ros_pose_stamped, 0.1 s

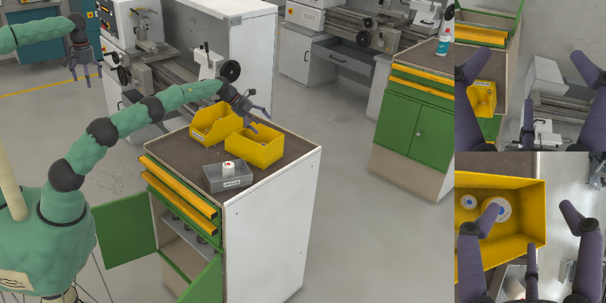R 588 -770 848, 7 -71 -70, 7 -70 71, 82. L 493 -56 1029, 0 0 -100, 0 100 0, 102. Camera -917 -928 1707, 82 17 -55, 19 -98 -1
right_pose: {position: {x: 0.5878, y: -0.7702, z: 0.8480}, orientation: {x: 0.922, y: 0.044, z: 0.018, w: 0.384}}
right_gripper: {position: 0.0822}
left_pose: {position: {x: 0.4932, y: -0.0559, z: 1.0292}, orientation: {x: 0.000, y: -1.000, z: -0.001, w: 0.002}}
left_gripper: {position: 0.1020}

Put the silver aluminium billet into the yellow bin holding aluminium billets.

right_pose: {position: {x: 0.5636, y: -0.7407, z: 0.8720}, orientation: {x: 0.921, y: 0.072, z: 0.029, w: 0.383}}
left_pose: {position: {x: 0.4921, y: -0.0554, z: 1.0299}, orientation: {x: 0.000, y: -1.000, z: -0.001, w: 0.000}}
